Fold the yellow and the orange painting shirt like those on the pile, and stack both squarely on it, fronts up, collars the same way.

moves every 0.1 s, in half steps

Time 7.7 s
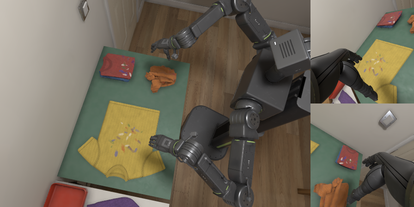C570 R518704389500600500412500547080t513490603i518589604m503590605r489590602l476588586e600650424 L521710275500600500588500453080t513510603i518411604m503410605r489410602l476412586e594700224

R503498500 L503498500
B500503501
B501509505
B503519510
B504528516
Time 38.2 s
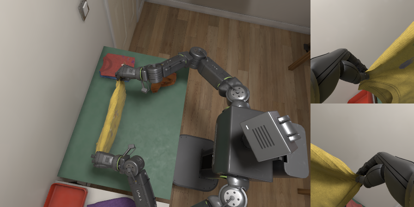C570 R468712355449585510416448517000t513532604i519543606m507542606r490538603l477539592e568709390 L449722262448585510583553484000t513470605i518458606m505457606r489462603l477460592e522715186

R553546490 L550544489
R553546490 L550544489
R553546490500500497500 L550544489
R553544490 L549544491
R551544491499500496500 L549544491
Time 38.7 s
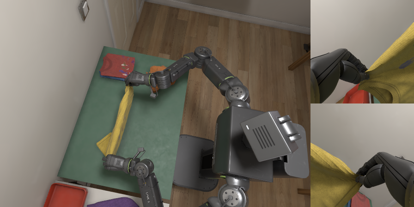C570 R478722352450586510415449517000t513532604i519543606m507542606r490538603l477539592e577712393 L459731260448585510583553484000t513470605i518458606m505457606r489462603l477460592e528720181

R551544491 L549542491
R550544489499498496500 L549542491
R550546489 L547540489
R550544489499500496500 L546540491
R550544489 L546540491e521512484
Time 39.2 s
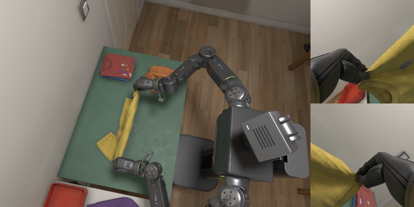C570 R489731350452587509414452517000t513532604i519543606m507542606r490538603l477539592e585714395 L469741258448585510583553484000t513470605i518458606m505457606r489462603l477460592e533724177

R549542491 L546540491
R549542491500500497500e529498508 L546540491
R549542491 L544538492
R549542491499500496500 L544538492
R547542489499500496500 L546538491
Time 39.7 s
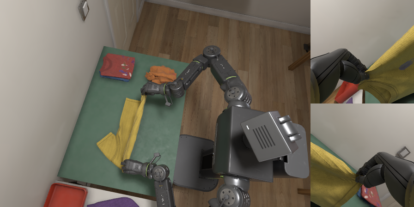C570 R499741348454588509413453517000t513532604i519543606m507542606r490538603l477539592e591714397 L478749256448585510583553484000t513470605i518458606m505457606r489462603l477460592e538727173

R549542491499500493500 L546540491
R549544491 L546540491
R549544491500500494500 L546540491
R549544491499500496500 L546538491
R549542491497500494500 L546540491
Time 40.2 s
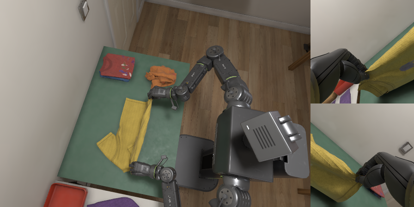C570 R509750347457590508412457517000t513532604i519543606m507542606r490538603l477539592e597715397 L488758254448585510583553484000t513470605i518458606m505457606r489462603l477460592e544730171

R549542491499500493500 L544538492
R546542491499500493500 L543538491
R546542491499500493500 L541536492
R544540489499500493500 L539534492
R543538491499500493500 L539532492e531518496
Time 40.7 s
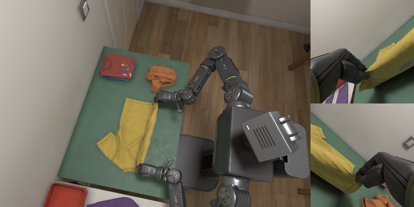C570 R519759345462592507410461518000t513532604i519543606m507542606r490538603l477539592e602716397 L496766253448585510583553484000t513470605i518458606m505457606r489462603l477460592e550733169

R541536492 L536532492e538524495
R540534493500500494500 L534530493e543526496
R537532493499500493500 L530528494e540524499
R534530493 L529524496e536518497
R531530493499500493500 L526524495e531516499
